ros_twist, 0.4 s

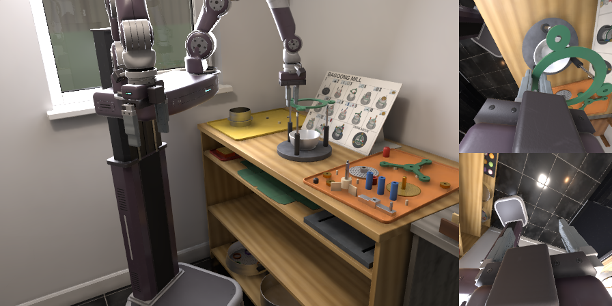R 275 -390 299, 0 0 -100, 0 -100 0, 94. L 369 326 210, 0 -1 -100, 86 51 0, 17. Base. Camera 863 -1041 572, -46 81 -36, 88 48 -5

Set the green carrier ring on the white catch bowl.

right_twist: {linear: {x: 0.000, y: 0.000, z: 0.000}, angular: {x: 0.00, y: 0.00, z: 0.00}}
right_gripper: {position: 0.094}
left_twist: {linear: {x: -0.031, y: 0.007, z: -0.032}, angular: {x: -0.01, y: 0.01, z: -0.02}}
left_gripper: {position: 0.000}
cmd_vel: {linear: {x: 0.000, y: 0.000}, angular: {z: 0.000}}
